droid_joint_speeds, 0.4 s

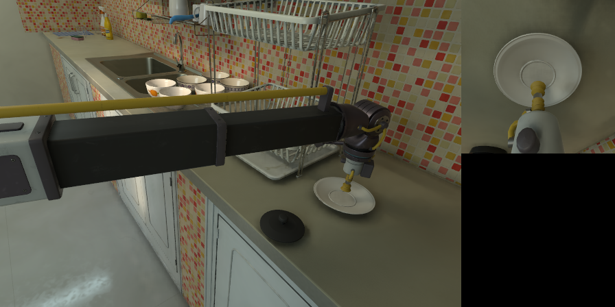R joints 16 90 225 225 0 -89 43, 946 -255 885, 0 0 -100, 86 51 0, 40. Torso joints 583. Camera 358 -513 1296, 54 67 -50, 80 -60 6

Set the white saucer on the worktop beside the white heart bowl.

[0.00, -0.01, 0.001, 0.001, 0.01, -0.01, 0.00, 0.00, 0.000]
